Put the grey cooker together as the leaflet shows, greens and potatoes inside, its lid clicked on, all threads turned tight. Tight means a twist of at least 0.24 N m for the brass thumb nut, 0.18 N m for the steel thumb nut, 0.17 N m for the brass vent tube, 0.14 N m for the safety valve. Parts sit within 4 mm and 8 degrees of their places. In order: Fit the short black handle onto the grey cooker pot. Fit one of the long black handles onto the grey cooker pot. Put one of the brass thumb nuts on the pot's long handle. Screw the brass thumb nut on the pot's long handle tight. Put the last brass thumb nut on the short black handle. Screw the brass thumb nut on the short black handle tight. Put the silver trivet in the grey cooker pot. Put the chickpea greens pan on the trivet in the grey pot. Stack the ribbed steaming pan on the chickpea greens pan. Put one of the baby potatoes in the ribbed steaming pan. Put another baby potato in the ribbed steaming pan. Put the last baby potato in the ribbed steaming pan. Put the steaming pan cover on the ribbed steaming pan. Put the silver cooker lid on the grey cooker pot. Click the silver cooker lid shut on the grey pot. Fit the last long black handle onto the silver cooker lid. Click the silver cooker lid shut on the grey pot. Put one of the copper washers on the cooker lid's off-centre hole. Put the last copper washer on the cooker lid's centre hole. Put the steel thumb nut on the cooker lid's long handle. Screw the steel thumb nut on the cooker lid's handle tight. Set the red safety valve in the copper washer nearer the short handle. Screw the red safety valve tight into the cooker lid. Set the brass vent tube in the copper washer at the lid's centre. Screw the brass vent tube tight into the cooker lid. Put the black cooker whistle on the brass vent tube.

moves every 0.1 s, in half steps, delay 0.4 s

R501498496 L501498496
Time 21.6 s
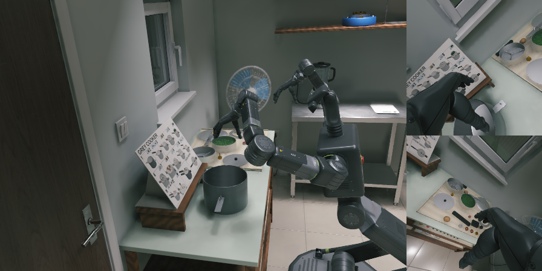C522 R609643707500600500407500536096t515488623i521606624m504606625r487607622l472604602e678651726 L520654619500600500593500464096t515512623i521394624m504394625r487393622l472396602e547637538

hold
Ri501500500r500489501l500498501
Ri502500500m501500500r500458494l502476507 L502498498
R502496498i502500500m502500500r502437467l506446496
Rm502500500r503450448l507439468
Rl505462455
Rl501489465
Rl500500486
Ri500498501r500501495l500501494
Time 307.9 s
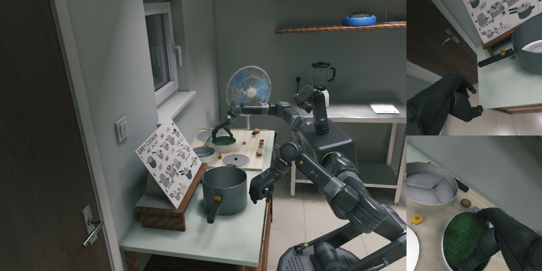C522 R516706737507600498407507536096t515484621i521610622m504610623r487611620l472608599e613667743 L544677513500600500599500512019t515477625i515430625m506457575r490460566l478461560e621666469

R502508500
R502508498
R502508498
R500508498
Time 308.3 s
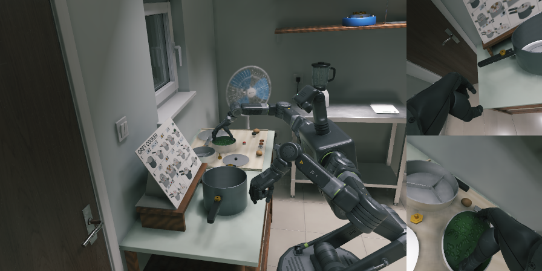C522 R516708737507600498407508536096t515484621i521610622m504610623r487611620l472608599e613667743 L544677513500600500599500512019t515477625i515430625m506457575r490460566l478461560e621666469

R500506500
R500508500
R502508500
R502506498t500495497i500505497m500505497r500505497l500505497
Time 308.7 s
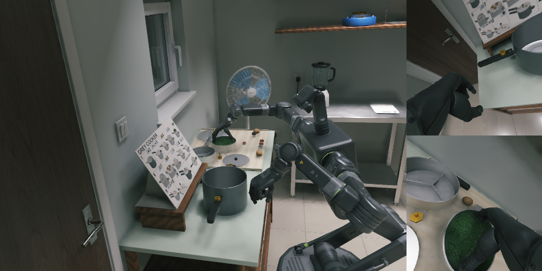C522 R516710737507600498407508536096t515484621i521610622m504610623r487611620l472608599e613668743 L544677513500600500599500512019t515477625i515430625m506457575r490460566l478461560e621666469

R502504498t500491495i500510493m500512492r500511493l499509492
Rt503485491i500514490m500518487r500514490l499509492
R500500500t501487492i500511492m500517487r500510492l499509492
Rt500484489i500508494m500516488r500510493l499505496
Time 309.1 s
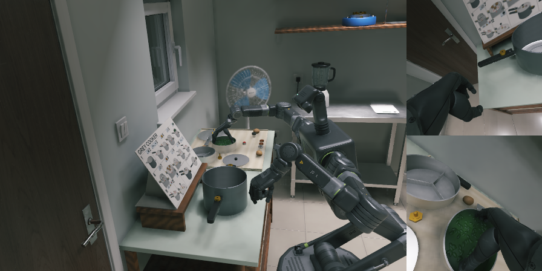C522 R516712737507600498407507536096t515484620i521610622m504610623r487611620l472608599e613668743 L544677513500600500599500512019t515477625i515430625m506457575r490460566l478461560e621666469

Rt500479485i500508494m500516490r499510494l500503497
Rt500475483i500508495m500516492r499511493l500501499
Rt502471480i500509495r498511493
Rt503476486i500506497m500509498r498508495
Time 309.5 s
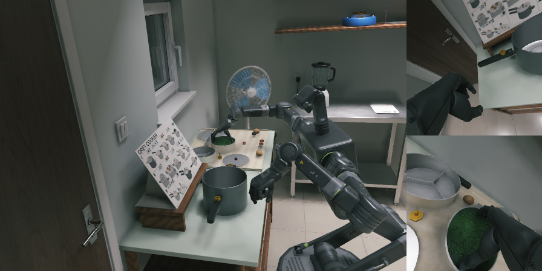C522 R516713737507600498407508536096t514485620i521620614m504619613r488619613l471620589e613668743 L544677513500600500599500512019t515477625i515430625m506457575r490460566l478461560e621666469

R502498500t503484492i500502499m500507498r499506497
R502500500t503491496i500498501m500504499r499505497
R500502498500500500500t503496498i500496502m500503500
R500506498t502495498i500497502
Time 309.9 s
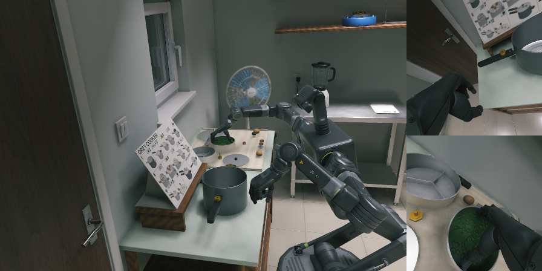C522 R516713737507600498407507536096t512487620i521621613m504622611r489621611l470622588e613668743 L544677513500600500599500512019t515477625i515430625m506457575r490460566l478461560e621666469

Rt502491497i500501500m500501502
R502506500t502488495i500503498m500501501r499504498
Rt502486494i500504498m500502500
R502506500t501487493
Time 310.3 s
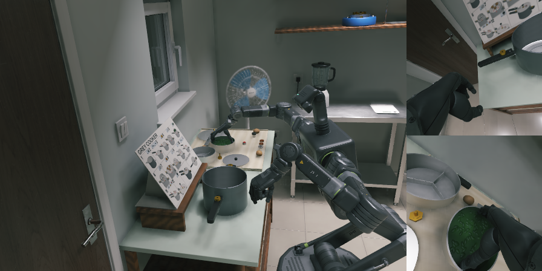C522 R516713737507600498407507536096t513487620i521619614m504623612r489622610l470622587e614668743 L544677513500600500599500512019t515477625i515430625m506457575r490460566l478461560e621666469

Rt502484492i500503498m500504498r499505497
Rt502481490i500504497m500505497r499506496l500501499
Rt502481490i500505496m500506497r499507496l500502498
Rt502478487i501507496m500508497r499508496
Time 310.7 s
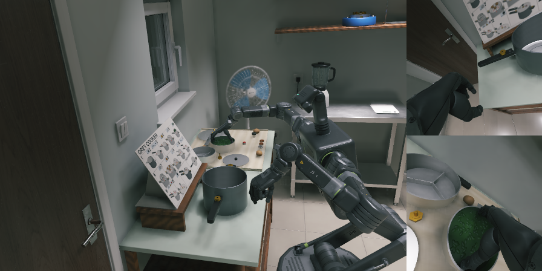C522 R516713737506600498407506536096t513486620i521622613m504622614r488622611l470622587e614669743 L544677513500600500599500512019t515477625i515430625m506457575r490460566l478461560e621666469

Rt503474483i501508495m500509496r499509495l500501499
Rt503470479i501509495m500510496r499510494
Rt504467475i501509494m499511495r498511493
Rt504464472i501510493m499512494r498513492
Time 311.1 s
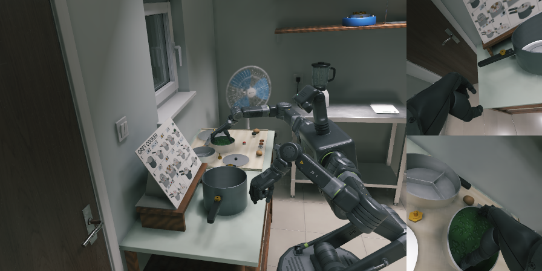C522 R516714737505600498407505536096t513487621i521622612m504621613r488621610l470623586e614669743 L544677513500600500599500512019t515477625i515430625m506457575r490460566l478461560e621666469

Rt504461468i501511492m499513493r498514492
Rt505459465i501512492m499514493r497515491
Rt506458463i501513491m499515492r497516490
Ri501514490m499516491r497517488
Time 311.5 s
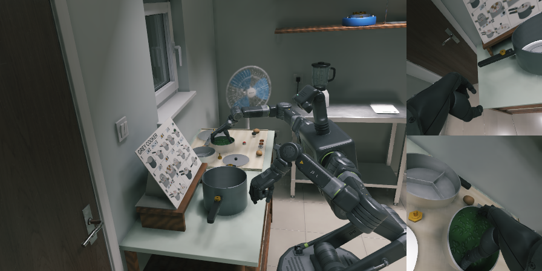C522 R516714737505600499407505536096t513487620i521622612m504622613r489622610l470623586e614669743 L544677513500600500599500512019t515477625i515430625m506457575r490460566l478461560e621666469

Rt508457463i501515490m499517491r496518488
Rt509457463i501516489m498518490r496519487
Rt510457463i501516489r496519486
Rt510456462i501516488m498518489r495520485
Rt511456462i501517488m498519489r495520484
R500500500i501517487m498519488r495521483
R500488500t511456462m498519488r495522483
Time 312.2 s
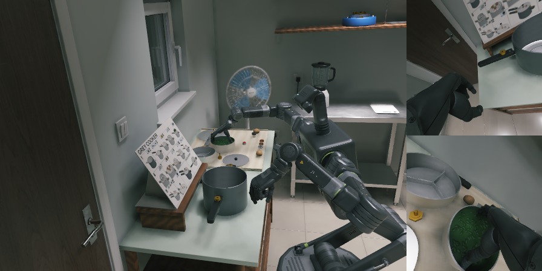C522 R516714737505600499407505536096t513488620i521623612m504624613r489623610l470623586e614669743 L544677513500600500599500512019t515477625i515430625m506457575r490460566l478461560e621666469

R500470498t510455461i501516486m498519488r494522482
R502446484498498500500t510455461i501516486m498520488r494522482
R509430465500494500500t510454461m498520488r494523481
R517434434500488500500i502516486m498520487r493523480
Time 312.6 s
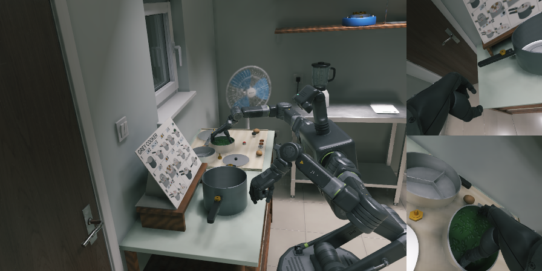C522 R517714737506600498407506536096t516489621i521625611m504625612r489624609l470623586e614669743 L544677513500600500599500512019t515477625i515430625m506457575r490460566l478461560e621666469

R525444408500486500500r493523480e496486497
R529452393500484500500r493523479e496482497
R529454391500482502500t508453460e490478497 Le504498501
R529456391500482502500i503514488r492523479
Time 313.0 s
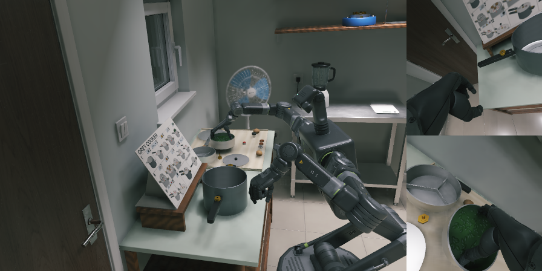C522 R518704732507600498406507533096t519491622i520627609m504627611r489625609l470623586e613668743 L544677513500600500599500512019t515477625i515430625m506457575r490460566l478461560e621666469

R529458393500482500500r492524478
R529456391500482500500i503514489
R529458393500484500500r491524478e470458486
R529458391500484500500i504513490r491524477
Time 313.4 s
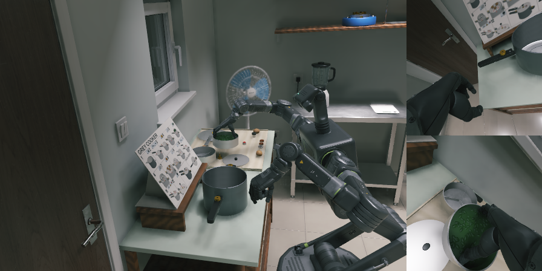C522 R523695711506600499403506522096t519492622i520628608m504628611r489626608l470623586e612664742 L544677513500600500599500512019t515477625i515430625m506457575r490460566l478461560e621665469

R527458391500482500500
R521460390500482500500i504512490r490524477
R517464389500482500500
R509468386500480502500i505511490r490524476e444440454
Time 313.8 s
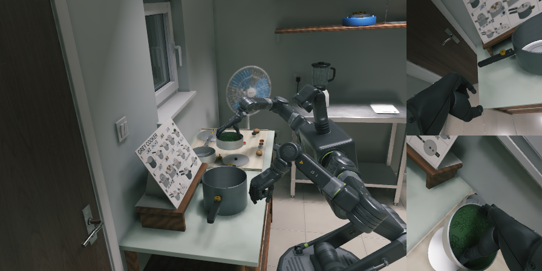C522 R529687689506600500401506510096t519492622i520629608m504628610r489627608l470623586e606658740 L544677513500600500599500512019t515477625i515430625m506457575r490460566l478461560e621665469

R504472383498480502500e443438446
R498476385498480500500i505510491m497517489r489525476e440442437
R491478386498480500500r489525476e437448429
R485482387500480502500
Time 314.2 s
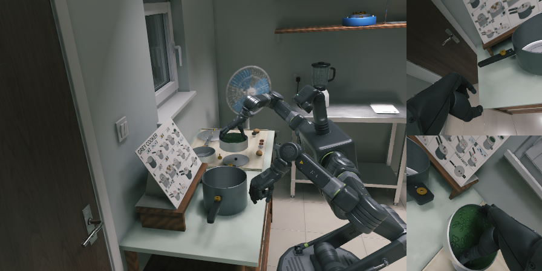C522 R533680666506600501400506497096t519492622i520629608m504629610r489627608l470623586e596647734 L544677513500600500599500512019t515477625i515430625m506457575r490460566l478461560e621666469

R481486386500480502500i505510492m497516489r488525476
R475490388500480502500
R469494389498480502500i506509493e445478416
R464496390498480502500e449484414
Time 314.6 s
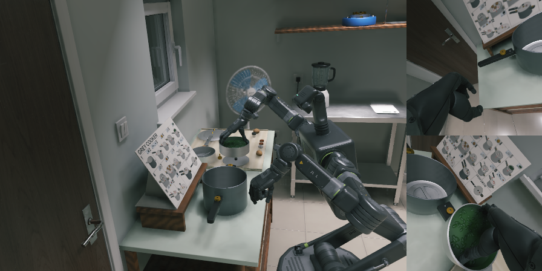C522 R532676642506600502402506483096t519492622i520629608m504629610r489627608l470623586e584635721 L544677513500600500599500512019t515477625i515430625m506457575r490460566l478461560e620666470

R466496392498480502500e452492411
R464496392497480504500i506508494r487525476e454500409
R464496394497480504500e460504408
R468494407500482502500m497515490
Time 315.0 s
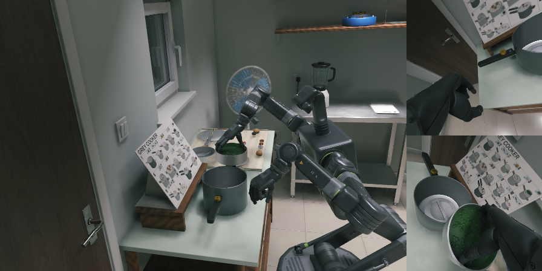C522 R526675618505600502405506469096t519492622i520629608m504629610r489627608l470623586e571629703 L544677513500600500599500512019t515477625i515430625m506457575r490460566l478461560e620666470

R474494422500484502500i506508495
R482494443497488504500r486524476
R487496462497492504500i506507495
R492496483
